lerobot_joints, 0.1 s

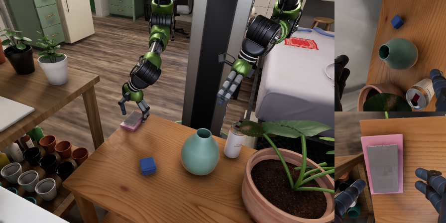R joints -16 -19 100 -39 -93 -73, 321 -225 672, 1 0 -100, -1 100 0, 80, tips 0 -49 145, 12 48 147, -12 48 147. L joints -12 -35 140 14 -100 9, 327 126 867, 66 -25 -71, -75 -9 -66, 126, tips 0 75 145, 12 -74 147, -12 -74 147. Torso joints 609. Camera 959 180 1265, -74 -29 -61, -39 92 4
{"right_j1.pos": -15.6, "right_j2.pos": -18.6, "right_j3.pos": 100.0, "right_j4.pos": -38.5, "right_j5.pos": -92.8, "right_j6.pos": -72.7, "right_grip.pos": 63, "right_thumb_x.pos": 0.0, "right_thumb_y.pos": -49.1, "right_thumb_z.pos": 145.2, "right_index_x.pos": 11.5, "right_index_y.pos": 48.0, "right_index_z.pos": 146.6, "right_middle_x.pos": -11.5, "right_middle_y.pos": 48.0, "right_middle_z.pos": 146.8, "left_j1.pos": -11.9, "left_j2.pos": -35.3, "left_j3.pos": 139.7, "left_j4.pos": 14.3, "left_j5.pos": -99.5, "left_j6.pos": 9.3, "left_grip.pos": 100, "left_thumb_x.pos": 0.0, "left_thumb_y.pos": 75.2, "left_thumb_z.pos": 145.4, "left_index_x.pos": 11.5, "left_index_y.pos": -74.1, "left_index_z.pos": 146.5, "left_middle_x.pos": -11.5, "left_middle_y.pos": -74.1, "left_middle_z.pos": 146.5, "t1.pos": 608.7}

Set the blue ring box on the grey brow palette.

{"right_j1.pos": -19.8, "right_j2.pos": -13.6, "right_j3.pos": 99.2, "right_j4.pos": -39.0, "right_j5.pos": -93.4, "right_j6.pos": -79.1, "right_grip.pos": 70, "right_thumb_x.pos": 0.0, "right_thumb_y.pos": -53.2, "right_thumb_z.pos": 145.0, "right_index_x.pos": 11.5, "right_index_y.pos": 51.8, "right_index_z.pos": 146.5, "right_middle_x.pos": -11.5, "right_middle_y.pos": 50.8, "right_middle_z.pos": 146.5, "left_j1.pos": -11.9, "left_j2.pos": -35.2, "left_j3.pos": 139.7, "left_j4.pos": 14.3, "left_j5.pos": -99.6, "left_j6.pos": 9.3, "left_grip.pos": 100, "left_thumb_x.pos": 0.0, "left_thumb_y.pos": 75.2, "left_thumb_z.pos": 145.4, "left_index_x.pos": 11.5, "left_index_y.pos": -74.1, "left_index_z.pos": 146.5, "left_middle_x.pos": -11.5, "left_middle_y.pos": -74.1, "left_middle_z.pos": 146.5, "t1.pos": 608.7}
